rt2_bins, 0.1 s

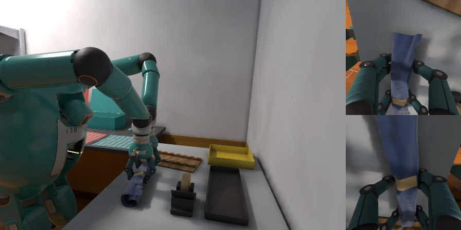R 412 -24 34, 0 0 -100, -100 -1 0, 21, tips 0 -19 144, 12 19 146, -12 20 146. L 409 83 35, 1 0 -100, 100 2 1, 20, tips 0 18 144, 12 -19 145, -12 -19 146. Base. Camera 640 -789 420, -15 98 -17, 99 15 5

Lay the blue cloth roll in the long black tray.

0 128 128 130 128 128 128 247 128 129 127 128 127 127 128 126 128 128 128 130 128 128 128 229 128 127 128 128 129 128 128 129 128 128 128 128
